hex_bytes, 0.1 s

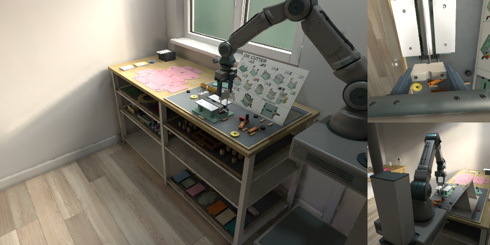R 200 566 1218, 0 100 0, 79 0 61, 63. Base. Camera 738, -1 52 85, 100 2 0

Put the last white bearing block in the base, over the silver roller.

80080187680080080084D800800800
